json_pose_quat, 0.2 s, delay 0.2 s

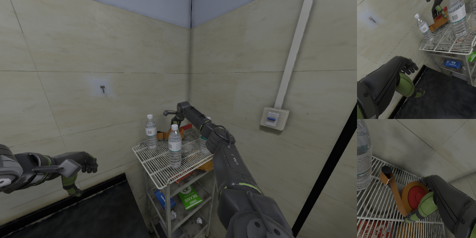R 554 -660 1111, -1 1 -100, 85 -52 -1, 96, tips 15 -12 123, 21 104 124, 4 104 125, -12 102 122, -27 94 107. L 478 -128 1175, 13 -16 -98, -65 73 -21, 57, tips 15 -11 124, 21 -83 125, 4 -83 125, -12 -84 122, -27 -86 109. Base. Head -53 20. Camera 82 -79 1476, 57 -75 -34, -79 -61 0
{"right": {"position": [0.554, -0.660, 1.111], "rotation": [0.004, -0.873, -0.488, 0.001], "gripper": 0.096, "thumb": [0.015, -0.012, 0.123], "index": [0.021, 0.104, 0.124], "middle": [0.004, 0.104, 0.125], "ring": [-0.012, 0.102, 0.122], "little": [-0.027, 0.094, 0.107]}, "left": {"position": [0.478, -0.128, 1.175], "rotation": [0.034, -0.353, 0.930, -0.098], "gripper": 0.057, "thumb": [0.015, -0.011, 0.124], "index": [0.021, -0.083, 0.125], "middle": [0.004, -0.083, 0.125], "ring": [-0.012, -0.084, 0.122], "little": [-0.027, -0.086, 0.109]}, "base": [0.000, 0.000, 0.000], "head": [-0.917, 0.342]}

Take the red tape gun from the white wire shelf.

{"right": {"position": [0.553, -0.661, 1.119], "rotation": [0.003, -0.873, -0.488, 0.001], "gripper": 0.085, "thumb": [0.011, 0.030, 0.124], "index": [0.020, 0.071, 0.127], "middle": [0.005, 0.076, 0.124], "ring": [-0.012, 0.097, 0.123], "little": [-0.027, 0.091, 0.108]}, "left": {"position": [0.477, -0.129, 1.175], "rotation": [0.049, -0.344, 0.933, -0.100], "little": [-0.028, -0.086, 0.109]}}
